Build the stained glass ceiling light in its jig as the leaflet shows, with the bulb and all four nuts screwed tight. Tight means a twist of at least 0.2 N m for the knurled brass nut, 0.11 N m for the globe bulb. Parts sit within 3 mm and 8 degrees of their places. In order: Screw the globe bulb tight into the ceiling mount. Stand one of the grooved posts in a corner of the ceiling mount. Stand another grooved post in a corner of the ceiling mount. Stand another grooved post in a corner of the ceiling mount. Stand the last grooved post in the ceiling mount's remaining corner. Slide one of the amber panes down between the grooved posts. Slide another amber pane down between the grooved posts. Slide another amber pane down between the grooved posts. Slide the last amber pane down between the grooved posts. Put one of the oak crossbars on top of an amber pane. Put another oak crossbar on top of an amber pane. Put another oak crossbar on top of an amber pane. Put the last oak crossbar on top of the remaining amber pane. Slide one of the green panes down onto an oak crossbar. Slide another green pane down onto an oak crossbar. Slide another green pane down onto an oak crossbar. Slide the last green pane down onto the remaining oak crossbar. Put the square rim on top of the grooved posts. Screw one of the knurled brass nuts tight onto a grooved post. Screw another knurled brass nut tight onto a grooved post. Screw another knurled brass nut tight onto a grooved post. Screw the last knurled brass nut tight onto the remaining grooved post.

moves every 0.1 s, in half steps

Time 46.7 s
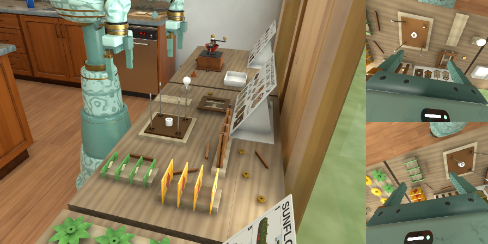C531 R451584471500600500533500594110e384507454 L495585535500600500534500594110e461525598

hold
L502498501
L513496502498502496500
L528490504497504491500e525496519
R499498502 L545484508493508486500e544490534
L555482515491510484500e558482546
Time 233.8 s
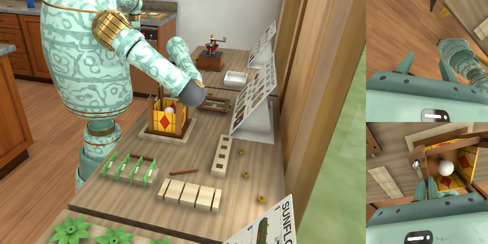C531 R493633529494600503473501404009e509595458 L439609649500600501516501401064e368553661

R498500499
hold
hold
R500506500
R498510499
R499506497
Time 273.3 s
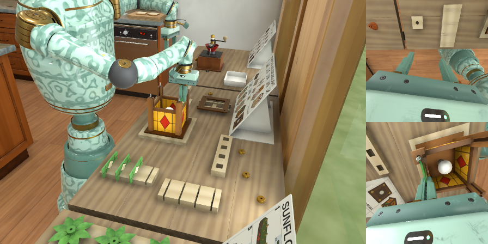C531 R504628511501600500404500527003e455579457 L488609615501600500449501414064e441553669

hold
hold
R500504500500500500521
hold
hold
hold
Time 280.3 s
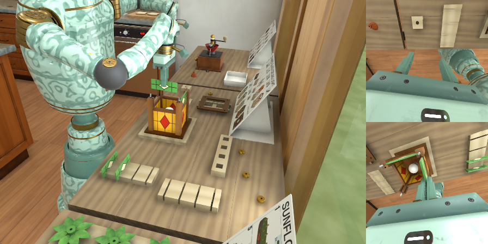C531 R485608500500600499469499405003e450574441 L488609615500600500449501414064e441553669

R501520503503492499500
R498508499
hold
hold
hold
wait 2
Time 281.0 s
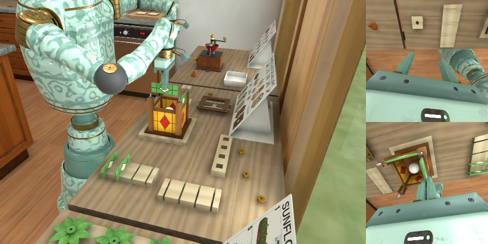C531 R485611501500600501473501404003e449577441 L488609615500600500449501414064e441553669

R500504500
R500510500
R500516500
R500520500
R500520500
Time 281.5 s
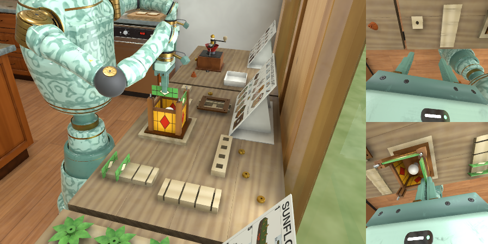C531 R486614501500600501473501404003e448580442 L488609615500600500449501414064e441553669

R498520499
R498514499
R500510500
R500510500
R500510500
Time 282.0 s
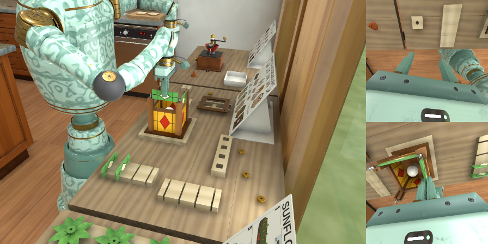C531 R486618501500600501473501404003e447583443 L488609615500600500449501414064e441553669

R498506499
hold
hold
R500512500
R500526500
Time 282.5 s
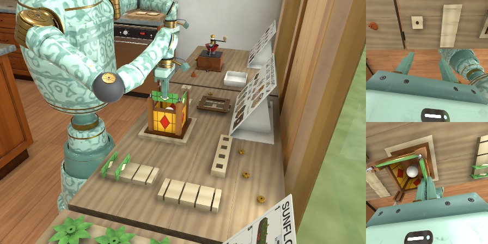C531 R486620501500600501473501404003e446585443 L488609615500600500449501414064e441553669

R498534499
R498534499498500499500
R500526500
R500516500e492520509
R498508499
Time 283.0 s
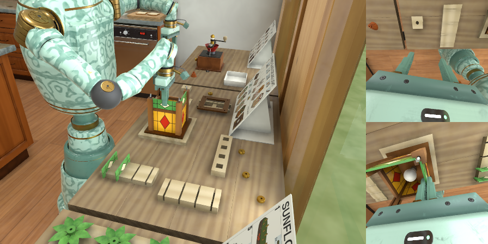C531 R486628501500600500473500404003e443592445 L488609615501600500449501414064e441553669

hold
hold
R498504499500500500521
hold
hold
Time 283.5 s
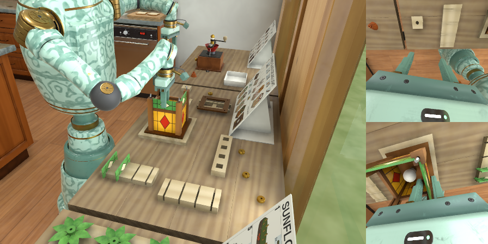C531 R486629500500600500473500404024e443592445 L488609615500600500449501414064e441553669

hold
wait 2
R500482500
R500460500
R498432499500506500500
R493414493500516500500
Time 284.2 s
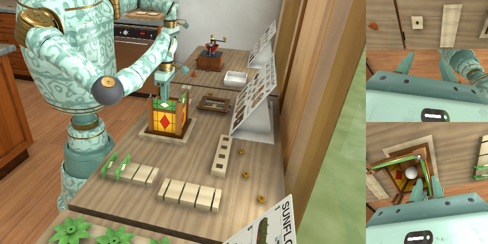C531 R486620500501600500471500404024e446585443 L488609615500600500449501414064e441553669

R478420476501530503500
R462444456501544503500
R445482432500558500500e455470424
R430516414500564500500e428498413
R426542409501564503500e410516416
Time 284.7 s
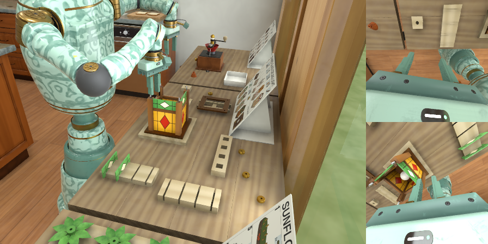C531 R474610486501600500433501426024e438572425 L488609615500600500449500414064e441553669

R428558411501562503500e399526425
R430568414499558502500e391528437
R430574417498556503500e386526448
R432576418499554502500
R434578422497554501500
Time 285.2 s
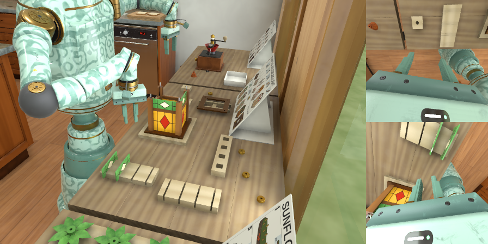C531 R455629463500600501404500473024e407579408 L488609615500600500449501414064e441552669

R437578424497554501500
R441576427498554499500
R452564439498548499500
R464548457500540500500
R479532474500530500500
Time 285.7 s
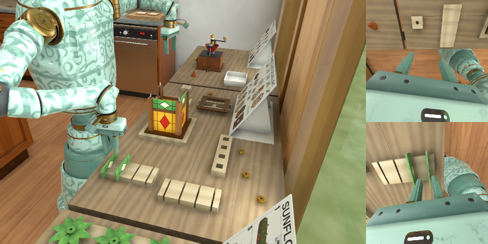C531 R440648446500600500402500520024e384576403 L488609615501600500449501414064e441552669

R491518489500518500500
R497508498
hold
R500500500
hold
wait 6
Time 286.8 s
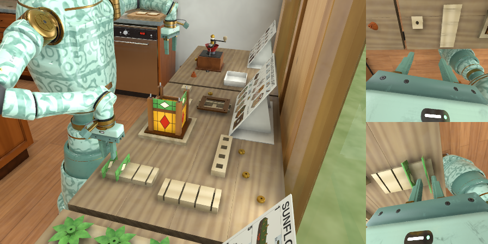C531 R439651444500600500404500528024e382576403 L488609615500600500449501414064e441552669

hold
R499516502
R499532502
R500538500
R500536500
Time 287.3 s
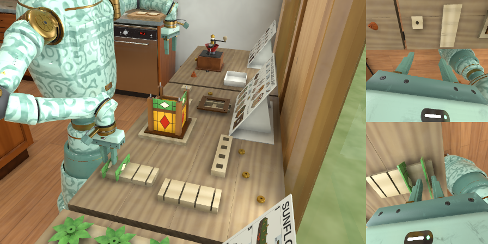C531 R439657445500600500404500528024e383579404 L488609615500600500449501414064e441552669

R499522502
R498504499498500499500
hold
R500500500
hold
R500500500500500500476
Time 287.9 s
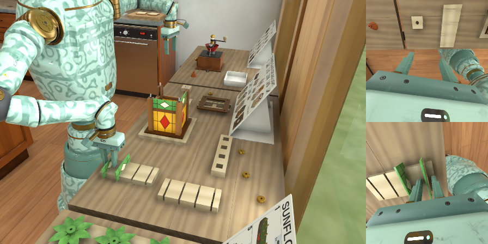C531 R439659445500600500404500528024e383580405 L488609615500600500449501414064e441552669

hold
hold
R500498500
hold
hold
R500482500
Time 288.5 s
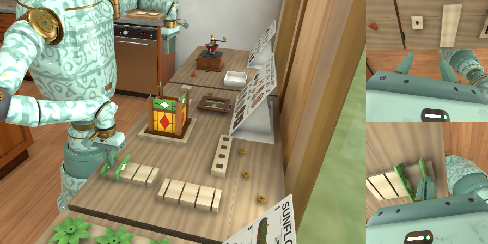C531 R439659445500600500404500528003e383580405 L488609615500600500449501414064e441552669

R501460503
R505430511
R509404523
R518392541
R529392561501500503500
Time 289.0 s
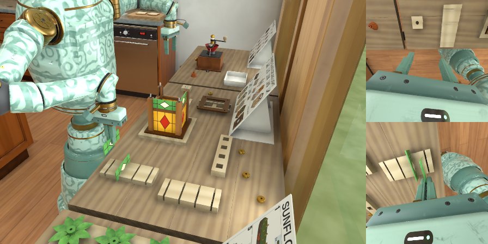C531 R442635451501600499404501528003e386575403 L488609615501600500449501414064e441552669

R535400577
R540408587
R545414595
R547424599
R548432604
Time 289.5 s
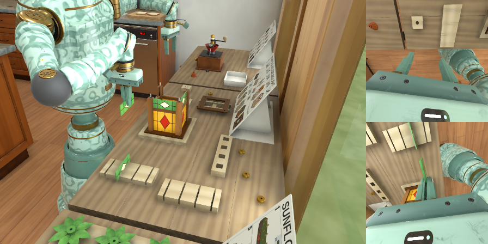C531 R454612476500600499404500528003e419571411 L488609615500600501449501414064e441552669

R550438608
R554446610
R554456613e598466594
R555472616e584482604
R553490615e569494606
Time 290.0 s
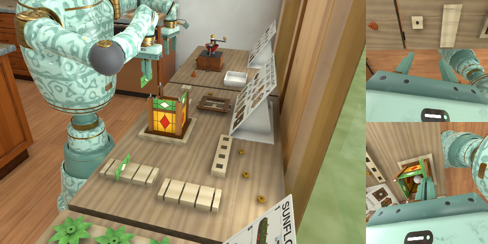C531 R469601507499600498404500528003e449560435 L488609615500600501449501414064e441553669

R544518597e546518589
R533540570e524538564
R519546537e507544536
R507538512e498538511
R501524503
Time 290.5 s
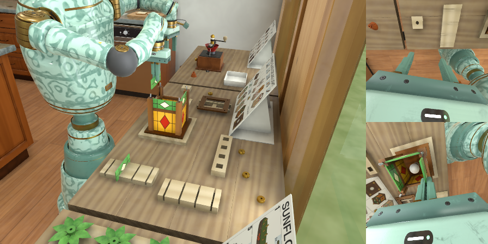C531 R475610519500600499404500528003e456567451 L488609615500600500449501414064e441553669

R500508500
hold
hold
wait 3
R497504498
R494510498500498500500
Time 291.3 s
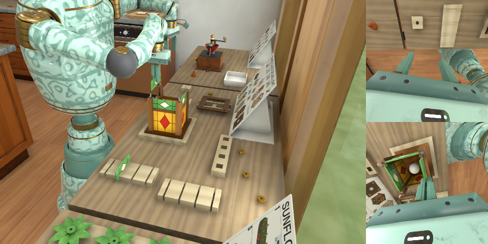C531 R475611519500600500404500528003e456568451 L488609615500600500449501414064e441553669

R496516499
R498520499
R498520499
R498520499
R500514500
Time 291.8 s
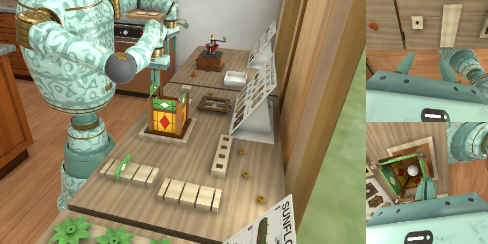C531 R475616519500600500404500527003e455572450 L488609615500600500449501414064e441553669

R500510500
R498510499
R498510499
R500506500
hold
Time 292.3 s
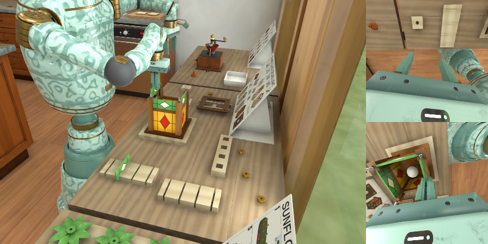C531 R475619519500600500404500527003e454575450 L488609615500600500449501414064e441553669

hold
hold
R498512499
R498526499e490530501
R498534499
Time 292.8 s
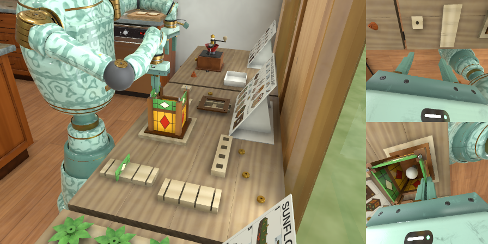C531 R475623519500600500404500527003e453578451 L488609615500600500449501414064e441553669

R498534499501500498500
R498526499
R499516497
R499508497
hold
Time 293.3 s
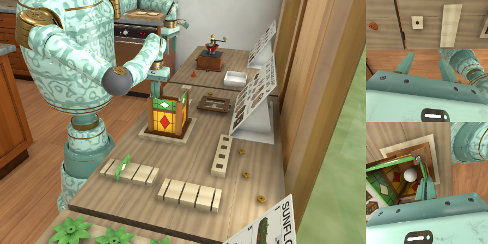C531 R475628519501600500404500527003e451583451 L488609615500600500449501414064e441553669

hold
R498502499500500500521
hold
hold
R500498500
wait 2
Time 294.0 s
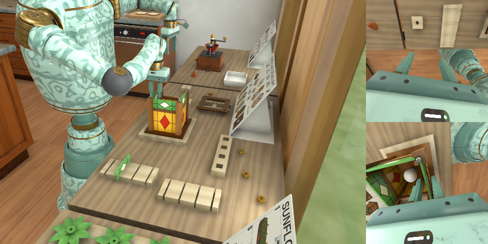C531 R475628519500600500404500527024e451583451 L488609615500600500449501414064e441553669

R500482500
R500460500
R498432496
R495412489e516432484
R488422463
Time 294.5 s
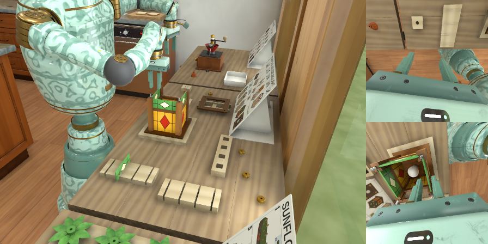C531 R474615518501600500404501527024e454572449 L488609615500600500449501414064e441553669

R480448433
R470484405
R466518386e430524400
R465542383e412548405
R466556386e401550414
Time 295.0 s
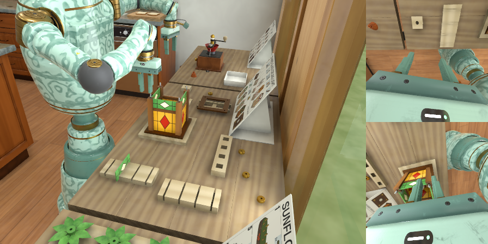C531 R467613493501600501404501527024e440572426 L488609615500600500449501414064e441553669

R465564387499500502500e391548425
R465568390e386546436
R466572393
R467576394
R469576395
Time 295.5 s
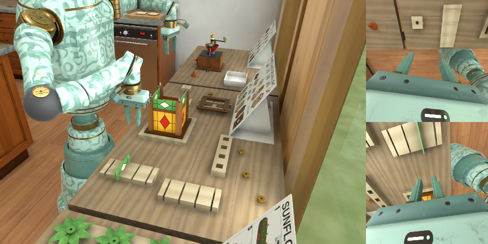C531 R458632463500600501404500527024e408583410 L488609615500600500449500414064e441553669

R469574400
R473568415
R479558431
R487540455
R493524478
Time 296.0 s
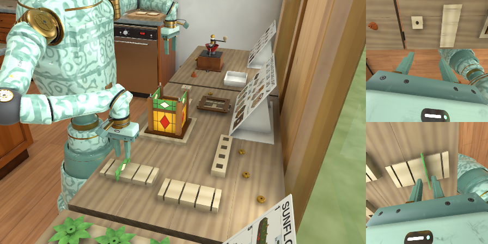C531 R451649442500600500404499527024e390582406 L488609615500600500449501414064e441553669

R496512492
hold
R500500500
hold
hold
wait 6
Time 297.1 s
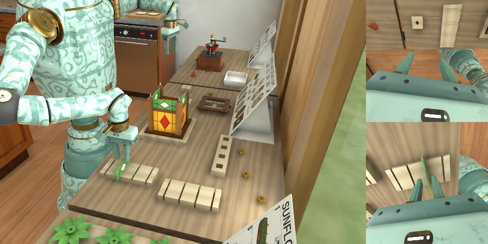C531 R451651441500600500404500527024e389583406 L488609615500600500449501414064e441553669

R500514500
R500532500
R500538500498500499500
R499534502
R499520502
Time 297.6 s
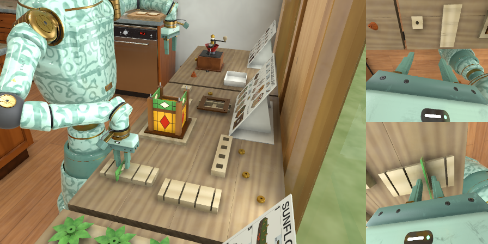C531 R451659441500600500404500527024e389586407 L488609615500600500449501414064e441553669

hold
R498500499
R498500499500500500476
hold
hold
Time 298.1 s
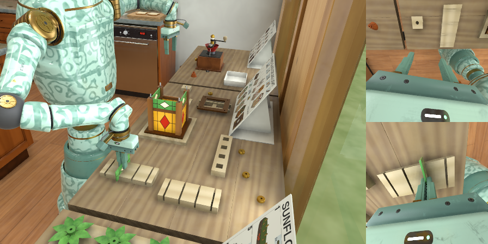C531 R451659441500600500404500527003e389587408 L488609615500600500449501414064e441553669

hold
hold
hold
R500482500
R500460500
R501428506500494500500
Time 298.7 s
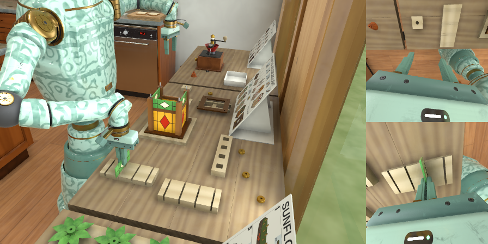C531 R451653441500600500404500527003e389585407 L488609615500600500449501414064e441553669

R505402511500488500500
R512386525502480501500
R520382545502470501500
R530390566501462503500
R538404581501458503500
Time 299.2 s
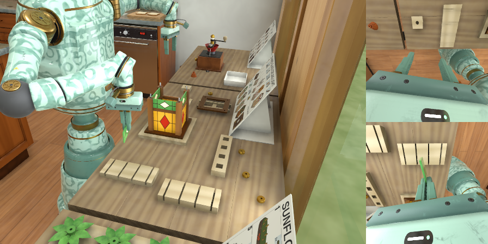C531 R457623453500600500400500501003e399576405 L488609615501600501449501414064e441553669

R545418595502454501500
R548432604500452500500
R552444609500452500500
R552454612500452500500e617484576
R553464615503452499500e605490587
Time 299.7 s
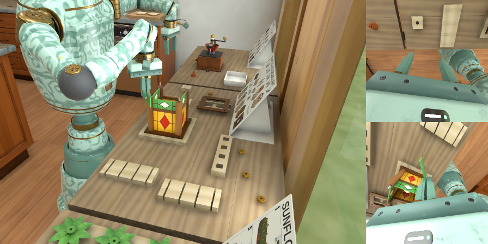C531 R471607482500600499410499456003e432571419 L488609615500600501449501414064e441553669

R554472618503450499500e596494598
R555480619501448498500e585500607
R555490619501448498500e571494610
R555498619501448498500
R555504616504446498500
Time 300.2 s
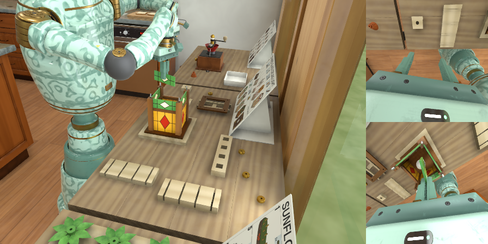C531 R486604514499600499442498418003e455568449 L488609615500600501449501414064e441552669

R546514603504446498500e528518605
R538524583502452497500
R524528550502466497500
R511526519502480497500
R502516504501490498500
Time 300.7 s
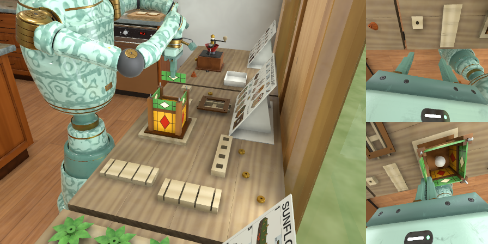C531 R493610530500600499472500404003e459575470 L488609615500600500449501414064e441553669

hold
hold
hold
hold
R499500497
hold
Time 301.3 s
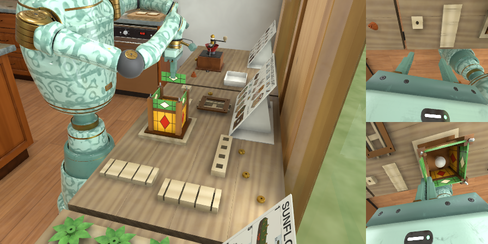C531 R493610530500600499473499404003e459575470 L488609615500600500449501414064e441553669

R501500498
hold
hold
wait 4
R497504501
R497512501
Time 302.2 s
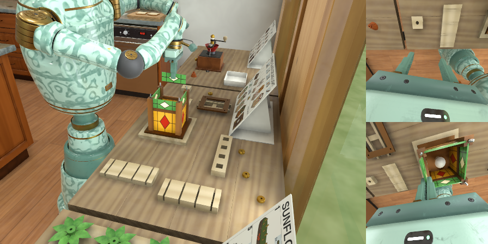C531 R494610530500600499473499404003e458576470 L488609615500600500449501414064e441553669

R499516502
R500518500
R498520499
R498520499
R500514500
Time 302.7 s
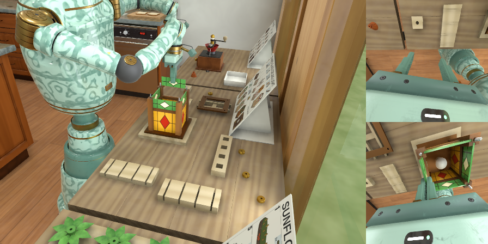C531 R494616530500600499473499404003e457580470 L488609615500600500449501414064e441553669

R499510502
R498510499
R498510499
hold
hold
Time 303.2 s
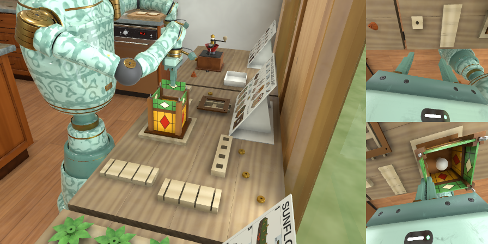C531 R493619530500600499473500404003e456582471 L488609615500600500449501414064e441553669

hold
hold
R500512500
R500526500502500501500
R498534499e484536506
R498534499501500498500
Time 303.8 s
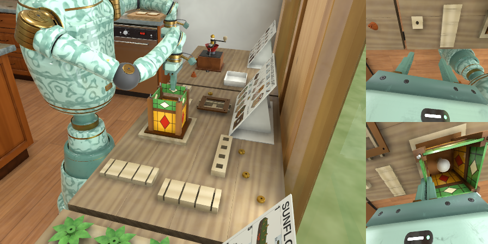C531 R494624530500600500473500404003e454587471 L488609615500600500449501414064e441553669

R498528499
R498516499
R500508500
hold
hold
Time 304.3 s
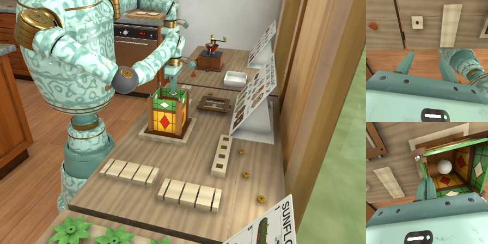C531 R494628530501600500472501404003e452590472 L488609615501600500449501414064e441553669

R498502499501500503521
hold
hold
hold
hold
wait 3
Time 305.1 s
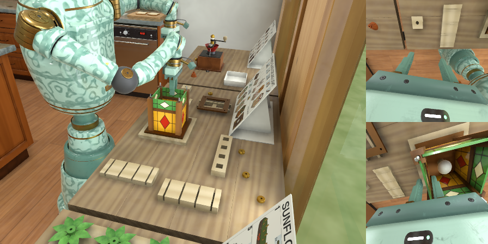C531 R493628530500600501472501404024e452590472 L488609615500600500449501414064e441553669

R499498502
hold
hold
hold
R500482500 L503502495500488500500
R500464500 L511510488500472500500
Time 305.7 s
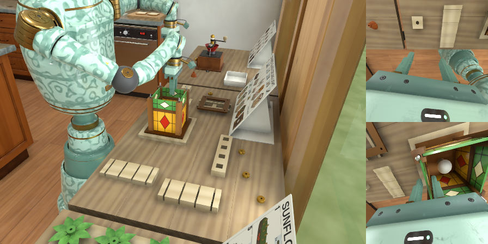C531 R493627530500600501473501404024e453589472 L488609614500600500452501412064e441553669

R500446500 L528528473498454499500
R498436496 L546546456498438499497
R487446477500500500500 L561560442498428499500
R473464451 L570570431498424499497
R456476422e487486412 L573576426498424499500
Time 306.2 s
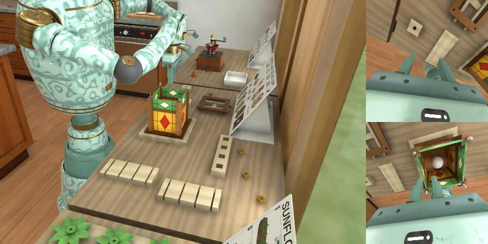C531 R491613525501600500473501404024e457579463 L501623602499600500509500400058e461555659

R443480399e471490392 L574578425499424497497e591524426
R438486388e457490385 L573576426499424497500e582526420
R435488389e446490387 L572574428498424496497e571532415
R433492388e435492392 L570576431498424496500
R433494385e423490393 L568572435499424497497
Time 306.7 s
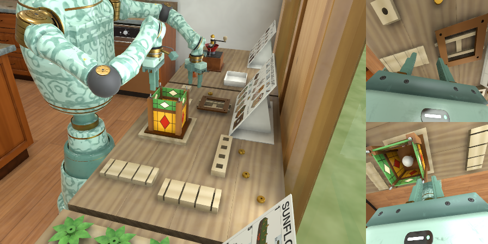C531 R474609496501600501473501404024e443577433 L522645582499600500574501433052e483564636

R434496386e412478398 L554558447498432499500
R434496386 L540544462498444496497
R433496388 L522526478498462496500
R433498388 L507514493499480497500
R433498388 L503506499501492498500
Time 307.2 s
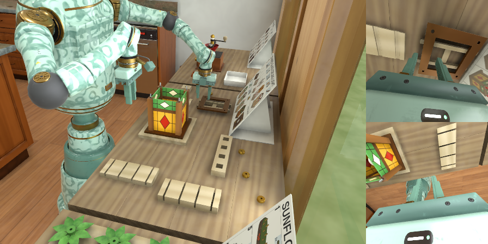C531 R456608464501600501473501404024e413572408 L531656573500600500596500472046e488570622

R434498386500500500500 L500502500
R433500385 L500500500498500499500
R434500386 L498498499498500499497
R438500391
R444500400
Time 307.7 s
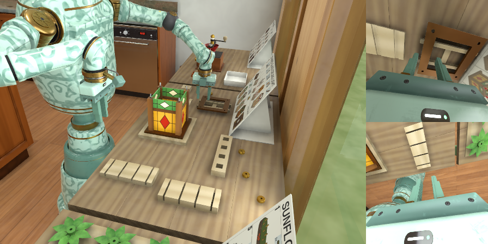C531 R438608434500600501473501404024e373556401 L531656573500600500596500473043e488570622

R459500424498500499500 L501500503
R473500453e458438515
R488500478
hold
R498498499
